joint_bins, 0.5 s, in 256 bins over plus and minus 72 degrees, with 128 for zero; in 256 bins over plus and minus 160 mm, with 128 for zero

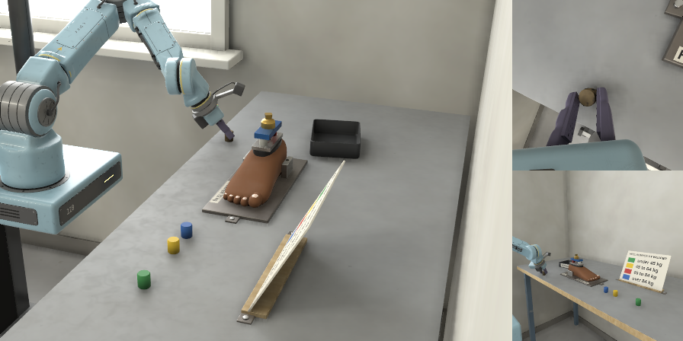R joints -87 61 -80 134 96 71 65, 462 254 25, 50 33 -80, 56 -83 0, 25. Torso joints 430. Camera 1025 -1303 667, -27 87 -41, 95 31 2

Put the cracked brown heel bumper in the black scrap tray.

128 128 128 128 128 128 128 45 128
